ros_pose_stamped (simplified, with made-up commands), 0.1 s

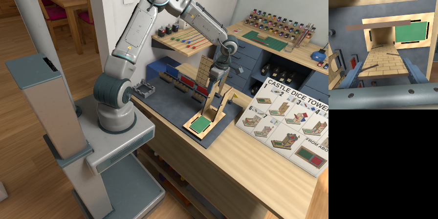R 533 -153 201, 0 0 -100, -100 -9 0, 79. Base. Camera -187 -489 754, 52 48 -71, 73 -67 9
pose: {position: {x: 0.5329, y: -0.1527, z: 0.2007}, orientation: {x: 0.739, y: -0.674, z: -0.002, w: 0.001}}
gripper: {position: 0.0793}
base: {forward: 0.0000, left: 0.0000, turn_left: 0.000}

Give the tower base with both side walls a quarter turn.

pose: {position: {x: 0.5335, y: -0.1535, z: 0.2016}, orientation: {x: 0.733, y: -0.680, z: -0.002, w: -0.004}}
gripper: {position: 0.0693}
base: {forward: 0.0001, left: 0.0000, turn_left: 0.000}
